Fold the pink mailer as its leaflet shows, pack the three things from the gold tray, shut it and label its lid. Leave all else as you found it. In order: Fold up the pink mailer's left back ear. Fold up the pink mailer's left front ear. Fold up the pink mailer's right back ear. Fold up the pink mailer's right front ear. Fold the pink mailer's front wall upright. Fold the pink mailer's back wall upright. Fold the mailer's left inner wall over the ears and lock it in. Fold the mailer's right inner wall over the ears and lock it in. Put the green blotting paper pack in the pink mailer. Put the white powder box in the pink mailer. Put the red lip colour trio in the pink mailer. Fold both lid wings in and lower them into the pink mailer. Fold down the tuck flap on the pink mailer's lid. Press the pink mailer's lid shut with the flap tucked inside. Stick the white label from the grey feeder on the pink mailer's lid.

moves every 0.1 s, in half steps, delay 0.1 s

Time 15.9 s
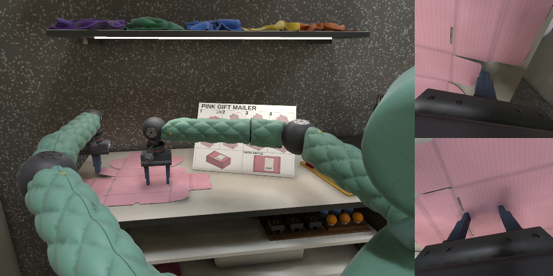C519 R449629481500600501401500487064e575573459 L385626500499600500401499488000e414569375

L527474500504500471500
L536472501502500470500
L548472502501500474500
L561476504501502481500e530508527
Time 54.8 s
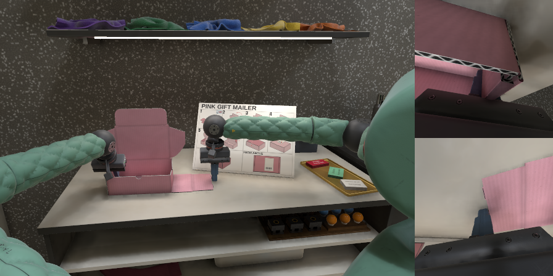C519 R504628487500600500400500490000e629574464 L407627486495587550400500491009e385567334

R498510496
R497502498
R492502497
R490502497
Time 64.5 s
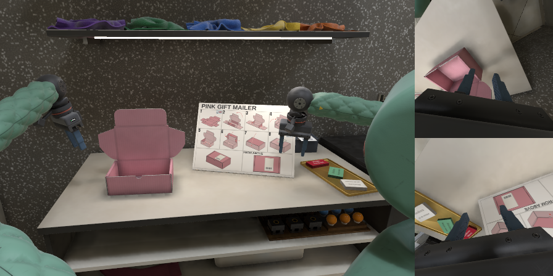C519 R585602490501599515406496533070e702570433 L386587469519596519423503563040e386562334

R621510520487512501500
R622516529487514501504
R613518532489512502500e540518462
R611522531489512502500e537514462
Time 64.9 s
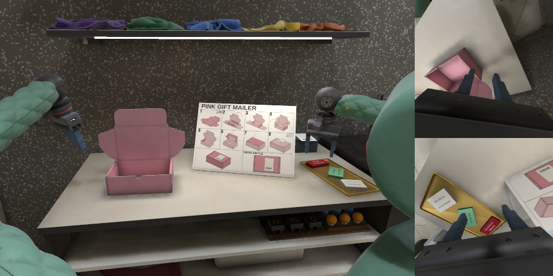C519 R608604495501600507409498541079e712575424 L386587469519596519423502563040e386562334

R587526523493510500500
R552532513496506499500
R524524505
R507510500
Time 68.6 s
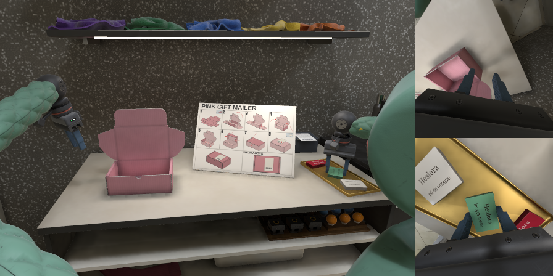C519 R629628502500600500411500546054e721582415 L386587469519596519423502563040e386562335

R473432486500498500500
R446438476500496500500e467478535
R415452464500492500500e457474546
R391464453500490500500e449478554
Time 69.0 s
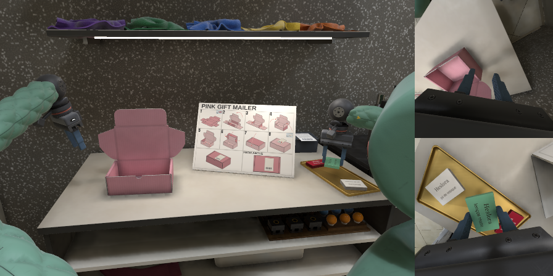C519 R620614498500600500410500544054e718579418 L386587469519596519423502563040e386562334

R384472449500490500500e441476558
R381474446500490500500
R381474453500490500500
R378478461499490502500
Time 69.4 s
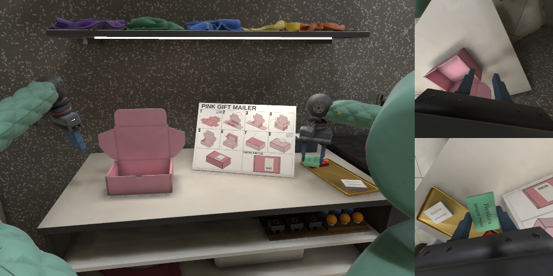C519 R591608487500600500407500535054e704573432 L386587469519596519423503563040e386562335

R373482470499490502500e403472570
R370488483500490500500e393470570
R371488491500490500500e388476567 L500498497
R371490491500490500500e384480562
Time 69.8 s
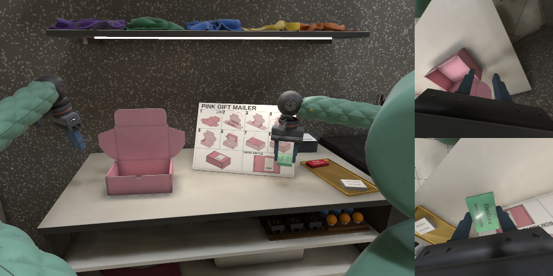C519 R562606483500600500404501528054e682566446 L386587469519596519423503563040e386562335

R370488493502490501500
R371488494502490501500
R373490492502490501500
R373492492502490501500e372488538
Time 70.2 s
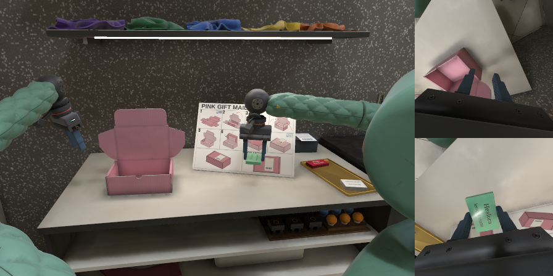C519 R533604482501600500402501521054e657562457 L385587469519596519423503563040e386561334

R371490494499490502500e369488531
R370488493499488502500e364490525
R374492493502490501500
R371490494502490501500
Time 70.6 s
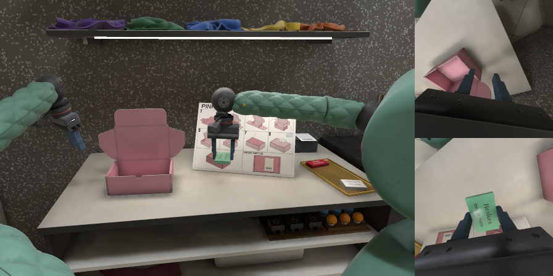C519 R508603481500600499401501513054e636559461 L385588469519596519423503563040e386561334

R373490495502490501500
R373490495502490501500
R376490494502490501500e362500489
R376490494502490501500e361502481
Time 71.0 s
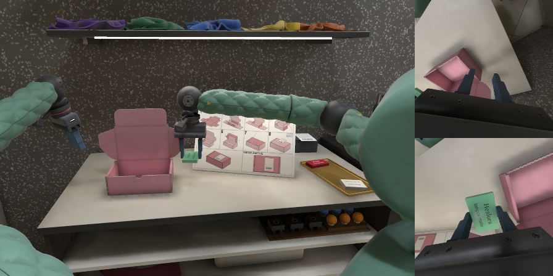C519 R478601480501600499400501506054e607558462 L385588469519596519423503563040e386561334

R373492495500490503500e355508475
R373498495502490501500
R375502496502490501500
R377508496502490501500
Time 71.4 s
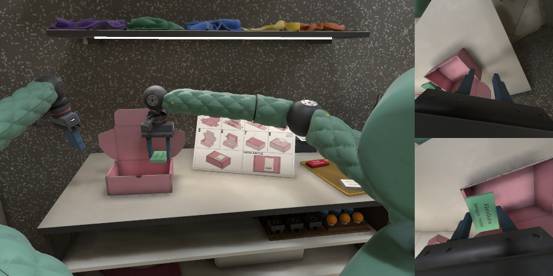C519 R446601478501600499400501497054e570557454 L385588469519596519423503563040e386561334

R386518497502490501500
R404530497502492501500
R431554500500494503500
R463574503
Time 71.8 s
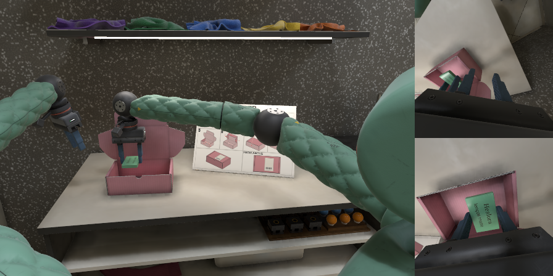C519 R423609477501600499400501491054e547563444 L385588469519596519423503563040e386561334

R488582506
R496576502502500501500
R500554500
R501532498
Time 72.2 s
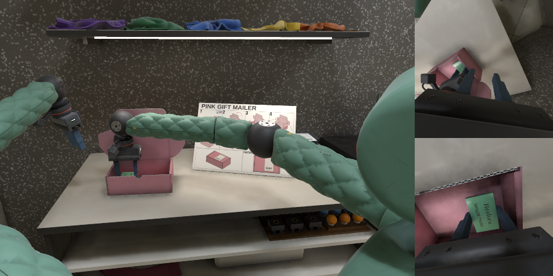C519 R421624478500600500400500491054e545570444 L385587469519596519423503563040e386561334

R503512500
hold
hold
hold
hold
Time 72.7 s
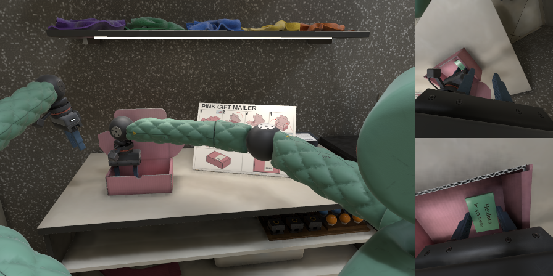C519 R421628478500600500400500491054e544573445 L385587469519596519423503563040e386561334

R506498499
R507498500
R507496500
hold
hold
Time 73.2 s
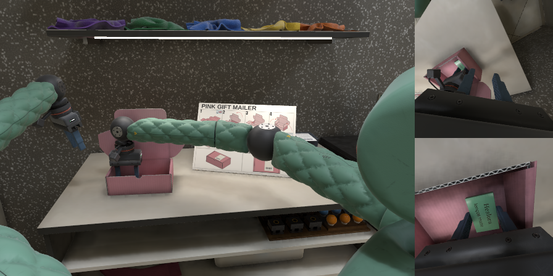C519 R422628479500600500400500491054e545573445 L385587469519596519423503563040e386561334

R502496497500500500510
R504496498500500500509
R503496500
hold
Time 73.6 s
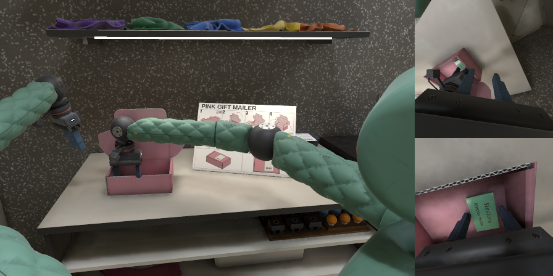C519 R422628479500600500400500491063e545573445 L385587469519596519423503563040e386561334

hold
R504478498
R504448495
R506418495
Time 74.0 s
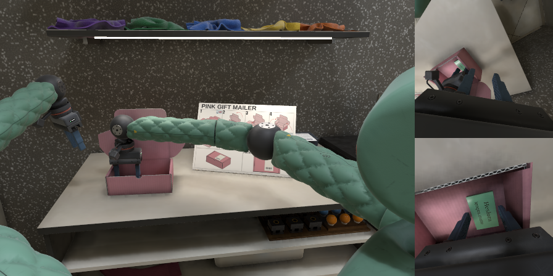C519 R422625479500600500400500491063e545572445 L385588469519596519423503563040e386561334

R511404495500502500500
R534412495500508500500
R567432492500516500500
R598454494500522500500
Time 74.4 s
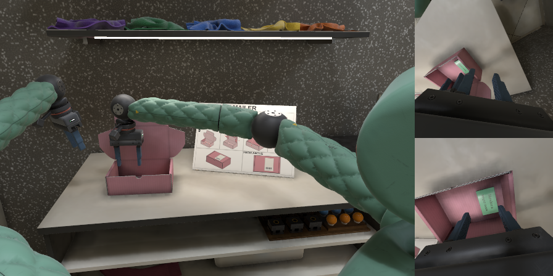C519 R427606477500600500400500495063e548562445 L385587469519596519423503563040e386561334

R617468491500528500503e602484544
R629476492497530500500e614488543
R629482492497530500504
R631492496498532499500
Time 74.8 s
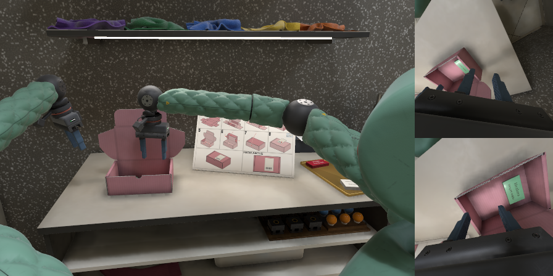C519 R455600476499600500402499519067e582555457 L385587469519596519423503563040e386561334

R630500497498532499500
R630508500498532499500
R634510503498532499500
R631508503498530499500e613512507
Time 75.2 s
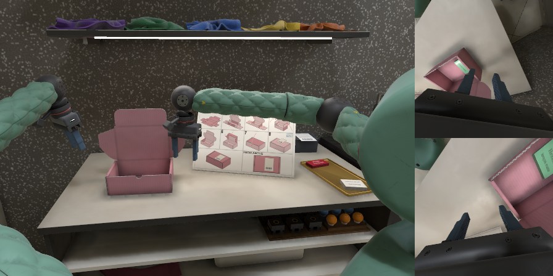C519 R480601476500600500408499539067e603556461 L385587469519596519423503563040e386561334

R632508501498532499503e615510501
R630508500498532499500e611516496
R629508502498530499504e610518491
R631508503498530499500e612518485
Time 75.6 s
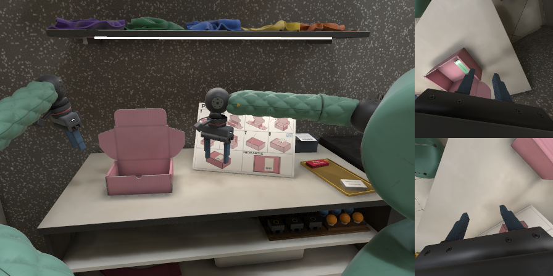C519 R509603476500600500420500560071e631557461 L385587469519596519423503563040e386561334

R632508501500532500500e612516477
R632508501500532500500
R632508501498530499500
R632508501498530499500
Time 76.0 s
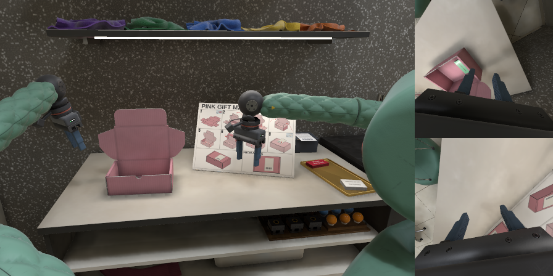C519 R541605477499600500438499579071e666561453 L385587469519596519423503563040e386562334

R629508502498532499503e602522458
R629508502498532499500e598524452
R626506500500530500505e595526447
R627508498501530498500e594528442
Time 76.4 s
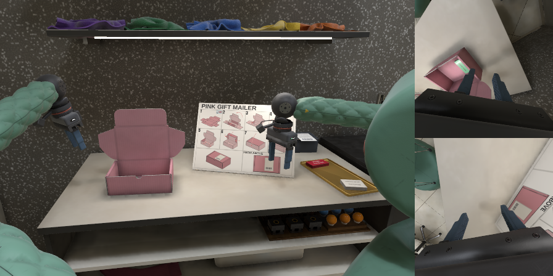C519 R569607477499600500459500591076e691566441 L386587469519596519423503563040e386562334

R630508497500530497500e592532438
R627510495498530499500e583534436
R627508495500532500500e583534429
R630510495500532500500e579536424
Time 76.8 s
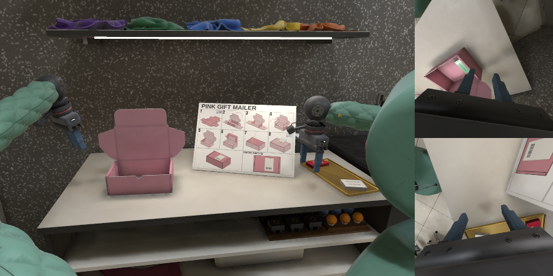C519 R595610477499600500478500598076e707571428 L386587469519596519423502563040e386561334

R627508495500530500503e568534426
R624510496500530497500e563532427
R617514495500528497500
R591522497501522498500
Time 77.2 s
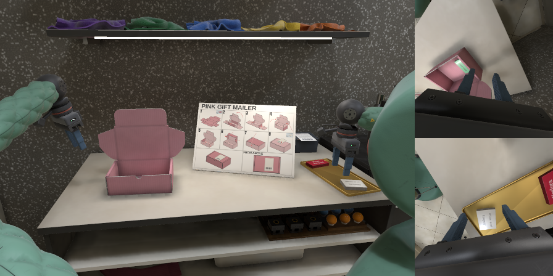C519 R622613476500600500502500600079e725579409 L386587469519596519423502563040e386562335

R557530497500514500500
R527524497500508500500
R510510497
hold
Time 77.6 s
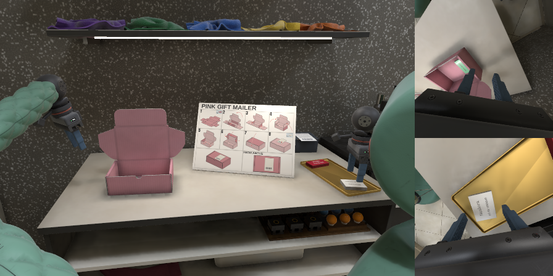C519 R634619476499600500512500599079e732584398 L386587469519596519423503563040e386562335

hold
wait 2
R498496499
R495496496
R494496495
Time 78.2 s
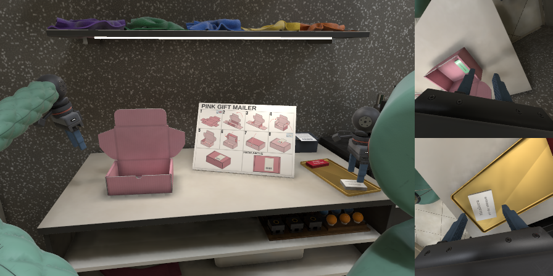C519 R634618476500600500512500599079e732584398 L386587469519596519423502563040e386562335

hold
hold
hold
R501516498500498500496
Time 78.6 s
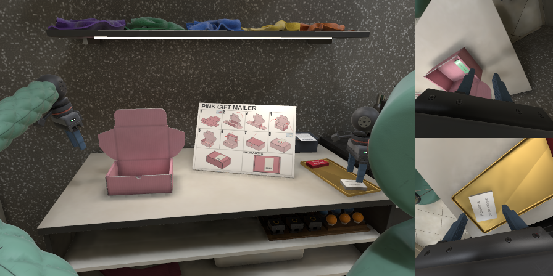C519 R633618476500600500512500599079e732584399 L386587469519596519423502563040e386562335

R502536497
R501540496
R500534497501500498495
R500518497
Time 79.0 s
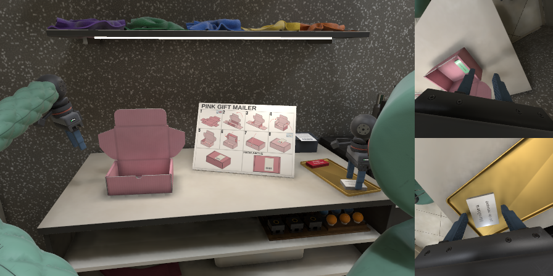C519 R634626476500600500511500599070e733585398 L386587469519596519423502563040e386562335

R500504497500500500500
hold
R500496497500500500496
hold
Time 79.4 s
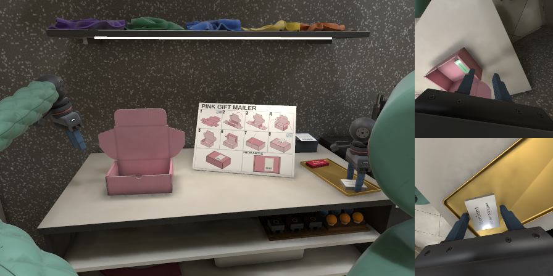C519 R634628476500600500511500599066e733585397 L386587469519596519423502563040e386562335

R498496496500500500496
hold
R498496499500500500496
hold
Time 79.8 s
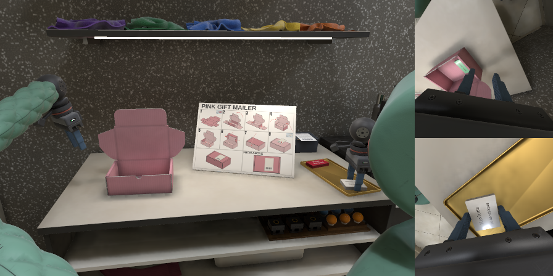C519 R634628475500600500511500599058e733585397 L386587469519596519423502563040e386562335

R500496497500500500496
hold
R500496497500500500496
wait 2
R498468499
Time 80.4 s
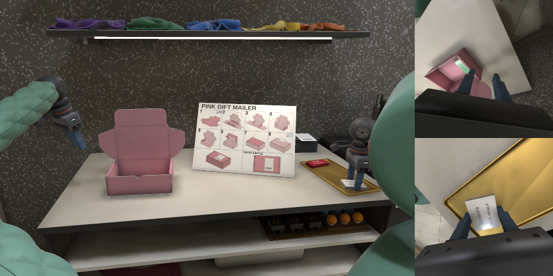C519 R634628476500600500511500599057e733585397 L386587469519596519423502563040e386562335

R492442497
R468436497
R440442498500498500500
R407460499501496498500e443466580
